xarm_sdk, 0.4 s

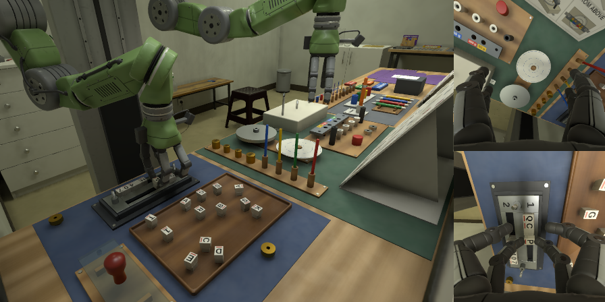R 346 -58 852, -11 -2 -99, 99 11 -12, 46, tips 18 -31 131, 18 31 130, -18 15 149, -18 -16 149. L 466 364 996, 0 0 -100, 57 -82 0, 126, tips 18 74 147, 18 -74 147, -18 -74 147, -18 74 147. Base. Camera 842 -270 1172, -69 57 -45, 65 76 -3
right.set_servo_cartesian([345.6, -58.0, 851.9, -173.4, 0.3, 96.6])
right.set_gripper_position(308)
right.move_thumb(18.4, -31.1, 131.0)
right.move_index(18.4, 30.6, 130.2)
right.move_middle(-18.4, 15.5, 148.8)
right.move_ring(-18.4, -15.7, 148.9)
left.set_servo_cartesian([465.7, 364.1, 995.6, -179.9, 0.0, 35.0])
left.set_gripper_position(850)
left.move_thumb(18.4, 74.0, 146.6)
left.move_index(18.4, -74.1, 146.5)
left.move_middle(-18.4, -74.1, 146.5)
left.move_ring(-18.4, 74.1, 146.5)
base.move(0.0, 0.0, 0.0)

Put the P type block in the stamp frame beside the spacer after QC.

right.set_servo_cartesian([344.4, -58.6, 846.8, -176.8, 0.0, 96.6])
right.move_thumb(18.4, -30.9, 130.4)
right.move_index(18.4, 30.9, 130.0)
right.move_middle(-18.4, 8.9, 146.9)
right.move_ring(-18.4, -8.8, 146.9)
left.set_servo_cartesian([465.6, 364.0, 995.6, -180.0, 0.0, 35.0])
base.move(0.1, 0.0, 0.0)
